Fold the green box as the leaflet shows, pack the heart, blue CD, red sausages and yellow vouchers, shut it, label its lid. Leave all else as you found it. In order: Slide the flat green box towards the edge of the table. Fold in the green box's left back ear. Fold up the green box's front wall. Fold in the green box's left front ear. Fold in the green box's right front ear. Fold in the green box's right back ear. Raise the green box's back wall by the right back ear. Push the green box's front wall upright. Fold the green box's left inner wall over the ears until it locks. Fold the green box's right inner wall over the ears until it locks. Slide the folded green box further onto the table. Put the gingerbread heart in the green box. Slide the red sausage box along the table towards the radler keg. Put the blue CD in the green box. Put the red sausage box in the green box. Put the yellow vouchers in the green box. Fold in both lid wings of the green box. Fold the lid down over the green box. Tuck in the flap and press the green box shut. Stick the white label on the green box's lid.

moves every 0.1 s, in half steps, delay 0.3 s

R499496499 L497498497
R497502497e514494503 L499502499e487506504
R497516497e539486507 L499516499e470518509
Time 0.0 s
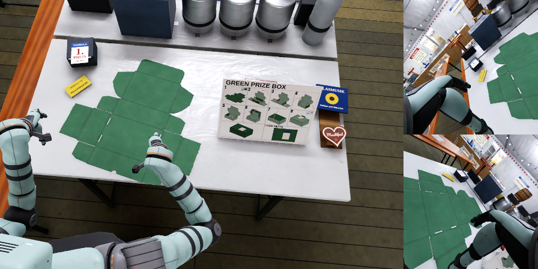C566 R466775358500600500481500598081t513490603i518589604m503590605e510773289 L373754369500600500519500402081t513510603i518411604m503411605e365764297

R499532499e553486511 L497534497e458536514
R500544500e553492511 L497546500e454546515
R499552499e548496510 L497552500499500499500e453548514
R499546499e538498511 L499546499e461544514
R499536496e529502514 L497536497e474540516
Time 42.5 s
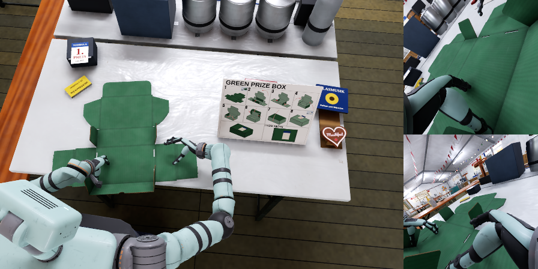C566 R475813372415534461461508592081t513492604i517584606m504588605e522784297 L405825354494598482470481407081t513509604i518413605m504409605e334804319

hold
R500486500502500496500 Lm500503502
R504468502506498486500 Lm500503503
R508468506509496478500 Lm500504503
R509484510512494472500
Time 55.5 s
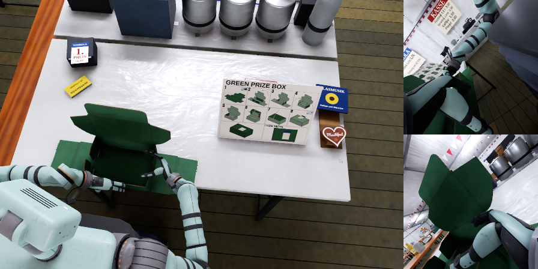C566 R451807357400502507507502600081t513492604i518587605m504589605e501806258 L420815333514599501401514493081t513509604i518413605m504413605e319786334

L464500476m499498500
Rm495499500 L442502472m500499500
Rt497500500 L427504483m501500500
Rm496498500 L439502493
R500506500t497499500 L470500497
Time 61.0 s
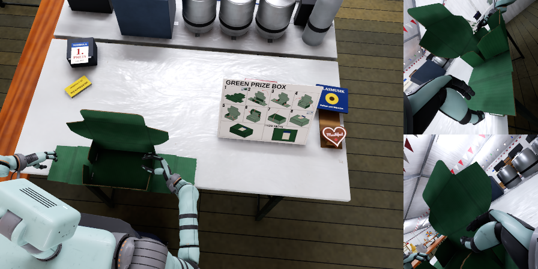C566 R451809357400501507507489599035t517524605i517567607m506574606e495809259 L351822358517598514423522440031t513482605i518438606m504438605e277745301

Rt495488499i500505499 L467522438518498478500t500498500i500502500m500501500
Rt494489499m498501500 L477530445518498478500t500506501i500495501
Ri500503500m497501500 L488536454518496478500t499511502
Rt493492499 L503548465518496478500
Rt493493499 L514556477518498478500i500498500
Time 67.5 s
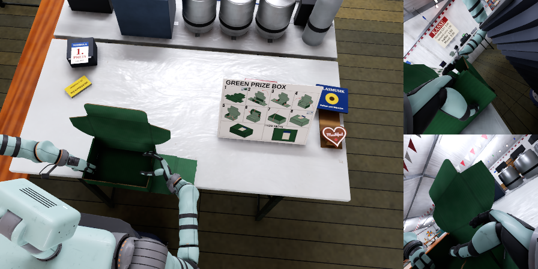C566 R451809357400502506506486599058t522509606i518578606m507580605e494809259 L394823353524597497404525510005t512469603i517452603m503451603e307739349

Ri500502500 Lt503475487i499514493m501505497
Rt491491499
Lt504474486i500515493m500506497
Rt491491499i500501500 L503492497
Rm496501500 Lt504472485i499516492m500507497
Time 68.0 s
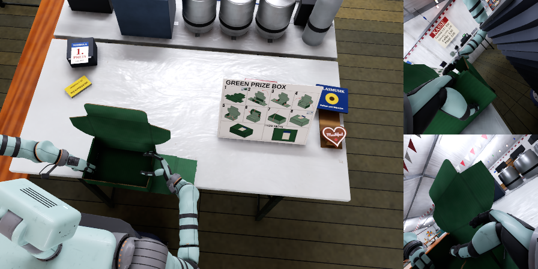C566 R451809357400502506506486599060t522508606i518579606m507581605e494809259 L394823354524597497403524510004t512468603i517452604m504451603e308738349

hold
Lt504470483m500507496
Lt504469482i495516491
Rt491493499
L503500497500502497500t505468481i495518491m500508496
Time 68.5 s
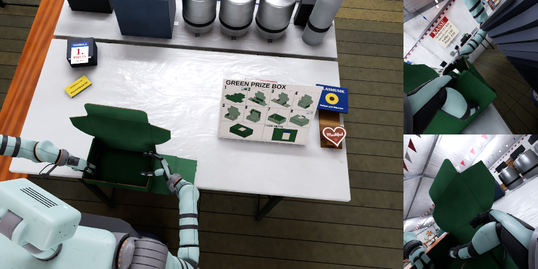C566 R451809357400502506506486599063t522505606i518580606m507581605e494809259 L394822354524597498403524510004t513469603i522453604m504452603e308738349

L503506497500502500500t505467480i496518490
L503510497499502501500
L506514497500500503500
L507518499501500504500i499520490m500509495
L506522500501500504500t506468479i499520489m500508496
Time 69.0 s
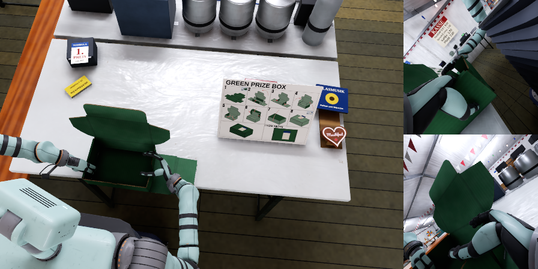C566 R450809357400502506506486599064t522505606i518580606m507581605e494809259 L394824353523597498403523510004t513468603i518452604m504451603e308738349

L506524500
R501508499 L507524499500500503500
R507482493 L507518499
R519452485 L507512499
R544452471 L506510497
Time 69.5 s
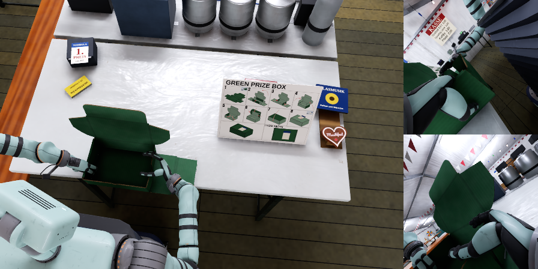C566 R450809357400502506506486599064t521505606i518580606m506582605e494809259 L394824353520598498402520510003t513467601i519452604m503451603e311736351

R564474457503500503500t499498500i500501500
R547490468
R518496487t499499500
hold
hold
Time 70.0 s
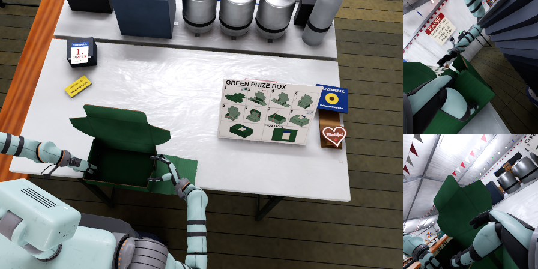C566 R461801350400501507507486599072t513498605i518581606m503582605e501805251 L394824353519598498402519510003t513467601i519452604m503451603e312736351

hold
hold
R501500499
R503500497
hold
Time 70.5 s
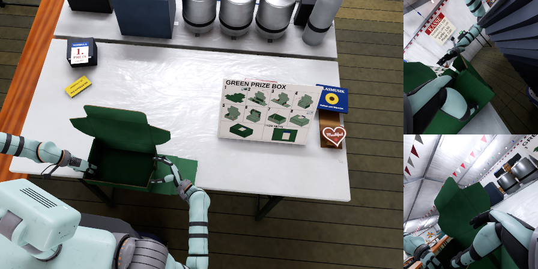C566 R461801349400500507506486599072t513497605i518581606m503582605e501805251 L394824353519598498402519510003t513467601i519452604m503451603e312736351

hold
R512510486508502488500i500499500m500497501
R522520474517504477500t500506500i500493500m500492501
R527522470521504473500t500510500i500489500m500488500
R527524470521502473500t500510500i500489500m500488500
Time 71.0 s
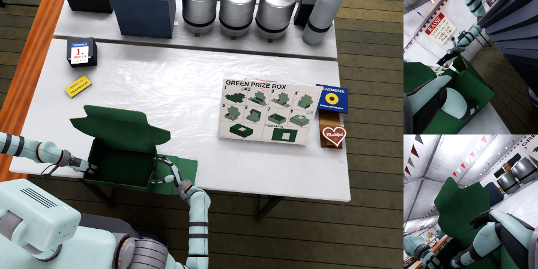C566 R462802348400504507506483598072t513497605i518581606m503581605e501805250 L394824353519598498402519510003t513467601i519452604m503451603e312736351

R524524470521502473500t500509500i500489500m500488500
R524524470521502473500t500509500i500489500m500495500
R525524468520502471500t500508500i500495500m500494500
R525526468520502471500t500500499m500498500
R528528469521502473500t501509498i499491498m500493498
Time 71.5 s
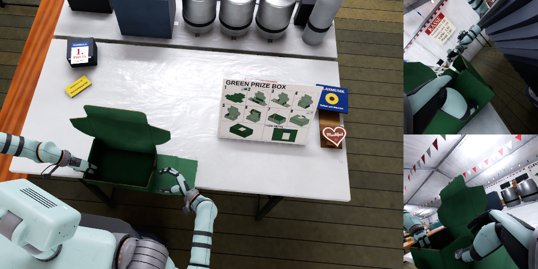C566 R469810340405527513502463593042t513510605i518565606m503565606e499804242 L394824353519598498402519510003t513467601i519452604m503451603e312736351

R531528469521502473500t500502500i500498500m500498500
R533530465519502474500t500502500i500498500m500499500
R534530463519502474500t501516497i500491498m500495499
R535530465521504473500t500501500i500501500m500501500
R535532465520504471500
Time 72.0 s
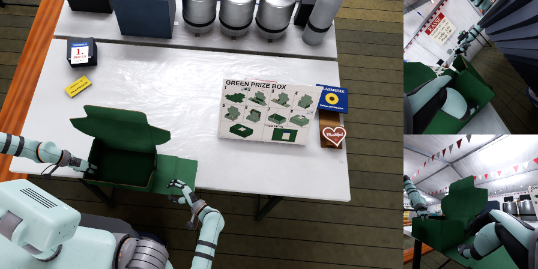C566 R478819331415548523492446584031t513517604i518559605m503560605e495803235 L394824353519598498402519510003t513467601i519452604m503451603e312736351

R534534466520502471500e477502486
R532534467521502473500
R529534476519502474500
R527536486518502472500
R526538490520502471500
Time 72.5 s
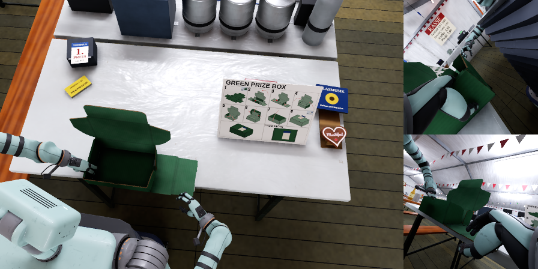C566 R488829322431563537479434572030t513518604i518560605m503561605e489803231 L394824353519598498402519510003t513467601i519452604m503451603e312736351

R526540493520504471500
R526540498521504473500
R527538508519502474500
R524528543511502482500
R515518573503502492500
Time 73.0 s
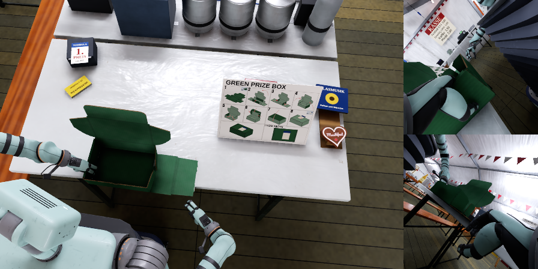C566 R495840320450570552462429559030t513518604i518560605m503561605e484805233 L394824353519598498402519510003t513467601i519452604m503451603e312736351

R508508553
R503500519
R500496500500500500500
hold
R500488497
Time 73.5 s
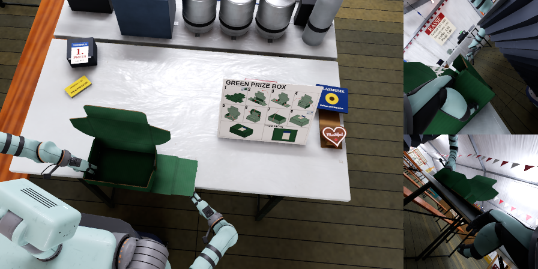C566 R499845332456571556457429556030t513518604i518560605m503561605e487809244 L394824353519598498402519510003t513467601i519452604m503451603e312736351

R500434500499494499500
R496376501499486499500
R481360503499480499500e551474475
R467368506497478497500e553476489
R453384511497476500500i500501500e555478504
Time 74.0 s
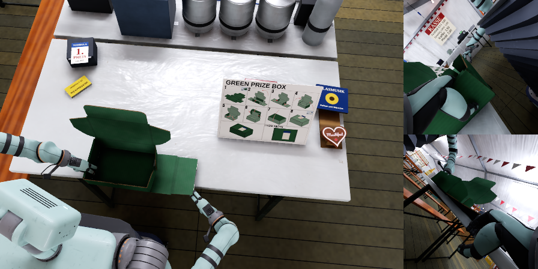C566 R499831332455572553453430554030t513518604i518560605m503561605e491806239 L394824353519598498402519510003t513467601i519452604m503451603e312736351

R437398514499472501500e553482519
R421418521503468506500e539494540
R408438527508466512500i500502500
R405464530511466517500
R408490533509468519500
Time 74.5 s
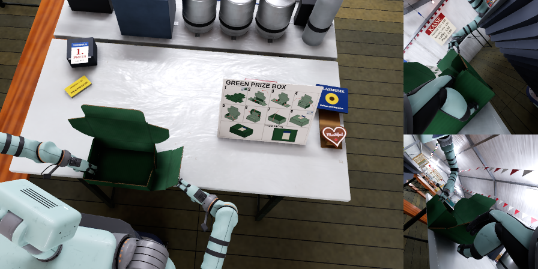C566 R484802335444573539441431542030t513518604i518560605m503561605e505801242 L394824353520598498402520510003t513467601i519452604m503451603e311736351

R422524531508472517500
R439548526507474513500
R454542521501476499500
R465524518497478481500i500501501
R477512516492480464500e532484555
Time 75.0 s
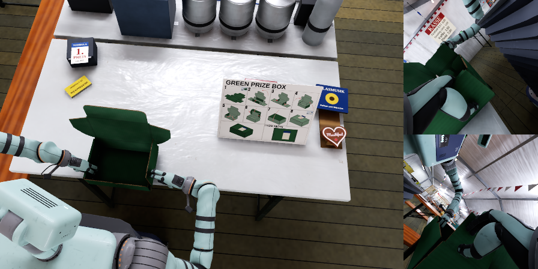C566 R461803343424560525443420519031t513518604i518561605m503561605e501807259 L395824353519598498402519510003t513466601i519452604m503451603e312736352

R484506515489484450500e542474557
R487510509491488446500
R488518505492492447500
R491526502492496450500i500499500
R490532501493500454500i500499499
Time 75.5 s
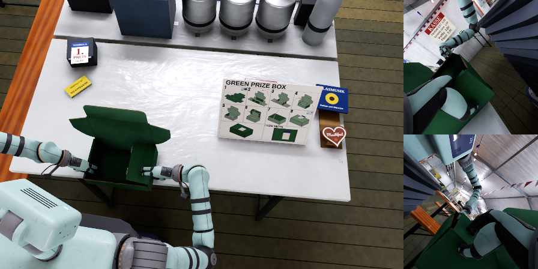C566 R455808346446584508417445512031t513518604i518562606m503561605e510802274 L395824353519598498402519510003t513466601i519452604m503451603e312736352

R492538500495500459500m500498501e502494526
R494542500496500463500i500498499
R499540499497500470500m501497500
R501534499497500479500i500498500
R501520499498500489500i500498500
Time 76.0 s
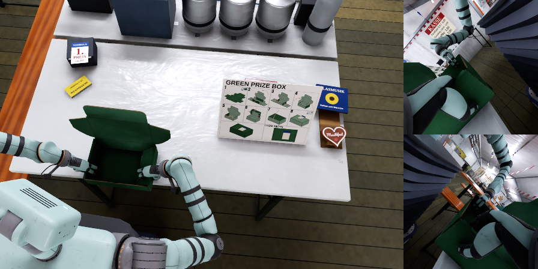C566 R454817346481598502403481512032t513518604i518562605m503562606e514798281 L395824353519598498402519510003t513466601i519451604m503450603e312736352

Rm500498500
R501498499
hold
Rt500503500i500500501
R501498501t500505500i500501500
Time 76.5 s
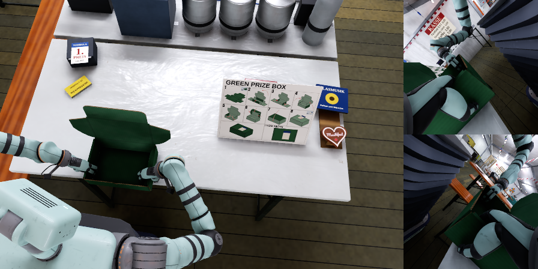C566 R454823346494600500401494512030t513518604i518560605m504561606e513798284 L395824353519598498402519510003t513466601i519451604m503450603e312736352

R503498503501500501500
R504498504501498501500t500504500
R504498504t500504500
R504498504t500504500
R506496503500500503500t500504500
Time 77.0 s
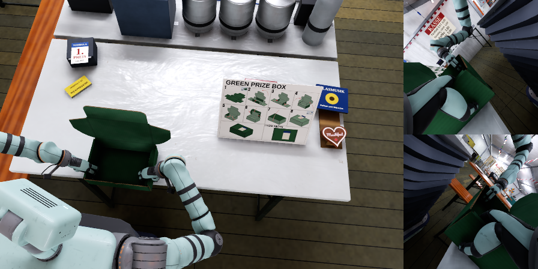C566 R455823347494600501401494512027t513523604i518562605m504561606e513797284 L395824353519598498402519510003t513466601i519451604m503450603e312736352

R504496502501500507500t501513496i500490498m500492497
R504496502501500510500t503527488i499479494m500486495
R504496499502500511500t505536478i499471489m500481492
R504496499502500511500t505535479
R503494500501500513500t505534480i500474490m500483494
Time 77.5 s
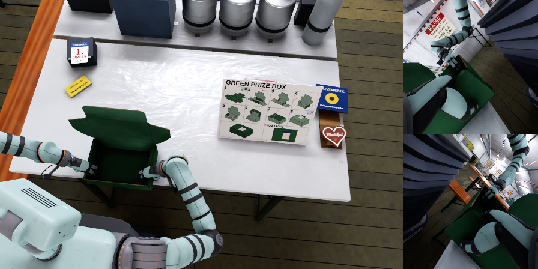C566 R456823348489599501401489511021t513528604i518561605m504561606e513798283 L395824353519598498402519510003t513466601i519451604m503450603e312736352

R499494501501500516500t505531481i500483493m500491497
R497496500502500514500m500492498
R499494499501500513500t506531480
R499494499501500510500
hold
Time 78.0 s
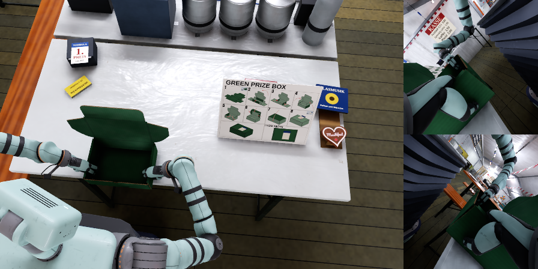C566 R457823348478598502403478511004t512533602i514549603m503550603e513799280 L395824353519598498402519510003t513466601i519451604m503451603e311736351

hold
R499500499500500503500
R499508499501500501500
R499512499500500500500
R496514498499500499500
